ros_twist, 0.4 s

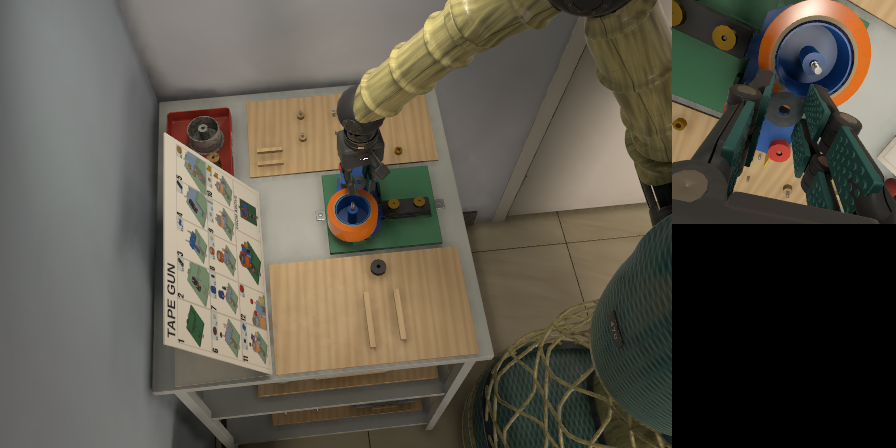R 598 -379 142, 0 -1 -100, 98 18 0, 26. Base. Camera 682 320 1286, -2 -46 -89, -100 7 -1

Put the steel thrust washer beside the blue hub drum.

twist: {linear: {x: 0.035, y: 0.051, z: 0.005}, angular: {x: 0.00, y: 0.00, z: 0.00}}
gripper: {position: 0.017}
cmd_vel: {linear: {x: 0.000, y: 0.000}, angular: {z: 0.000}}
